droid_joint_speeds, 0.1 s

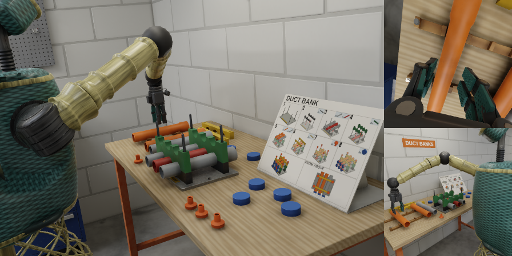R joints 116 -6 58 75 127 67 78, 751 270 104, 0 0 -100, -21 -98 0, 53. Torso joints 566. Base. Camera -203 -1313 526, 57 78 -25, 79 -61 -10

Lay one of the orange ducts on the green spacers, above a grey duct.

[-0.04, -0.02, -0.02, -0.03, -0.02, -0.02, 0.00, 0.53, -0.001, 0.000, 0.000, 0.00]
